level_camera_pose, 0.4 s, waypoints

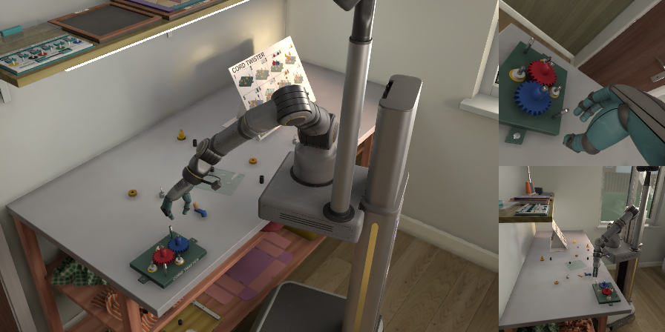R -209 1018 1233, -4 100 2, -91 -3 -42, 29, tips 12 19 105, 20 60 105, 5 61 105. Base. Camera 1110, 0 57 82, 100 0 0
R448754558496600502409497458029t500500500i500500500m500500500 B500500500

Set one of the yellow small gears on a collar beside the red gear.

R444755598497600502402497483029t500499500m500501500
